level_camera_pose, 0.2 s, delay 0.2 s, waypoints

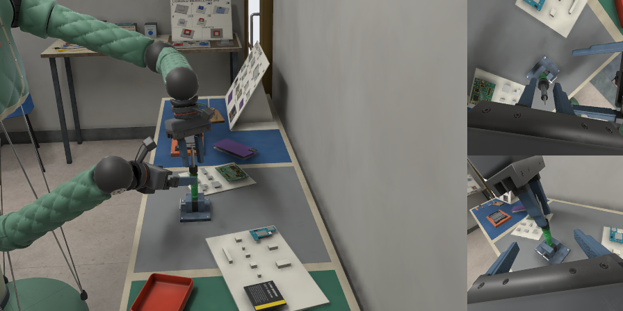R -165 597 1191, 57 37 74, 79 0 -61, 110. L -119 581 1243, 10 98 -15, -83 0 -56, 34. Base. Camera 743, -1 42 91, 100 2 0
R459649548557537574579500439110 L470645561510598485417500444034 B500500500

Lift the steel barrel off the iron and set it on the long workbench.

R459649548557537573579500439110 L470643561533581452417500444034 B499500500
